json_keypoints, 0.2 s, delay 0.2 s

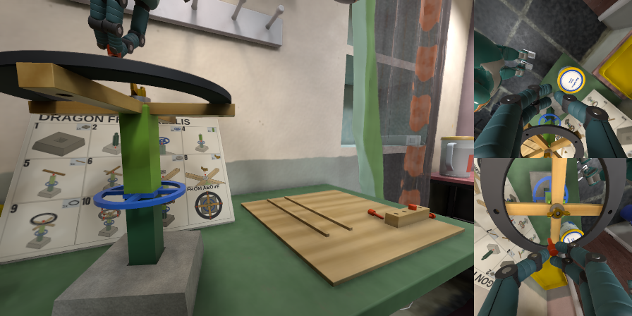R 498 -97 366, 10 33 -94, -85 53 10, 3, tips 0 -13 145, 12 11 147, -12 2 144. L 387 154 373, 0 0 -100, 96 28 0, 3, tips 0 11 145, 12 -9 146, -12 -9 146. Base. Head -40 6. Camera 178 -59 228, 76 -64 -11, -64 -76 0
{"right": {"points": [486.1, -137.6, 478.5, 507.5, -103.4, 365.0, 488.3, -91.5, 367.2], "thumb": [0.0, -13.1, 144.8], "index": [11.5, 11.3, 147.0], "middle": [-11.5, 1.9, 144.4]}, "left": {"points": [386.8, 154.5, 492.7, 397.6, 157.3, 372.6, 375.5, 150.9, 372.7], "thumb": [0.0, 10.6, 145.1], "index": [11.5, -9.4, 146.2], "middle": [-11.5, -9.5, 146.3]}, "base": [0.0, 0.0, 0.000], "head": [-0.700, 0.105]}

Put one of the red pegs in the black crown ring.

{"right": {"points": [515.9, -69.3, 458.8, 536.9, -34.1, 345.6, 520.0, -23.6, 347.5], "thumb": [0.0, -4.1, 140.8], "index": [11.5, -1.7, 142.0], "middle": [-11.5, -0.1, 143.4]}, "left": {"points": [386.7, 154.8, 492.9, 397.5, 157.4, 372.8, 375.4, 151.1, 372.9], "thumb": [0.0, 10.9, 145.2], "index": [11.5, -8.8, 146.1], "middle": [-11.5, -10.3, 146.2]}, "base": [0.0, -0.1, 0.000]}
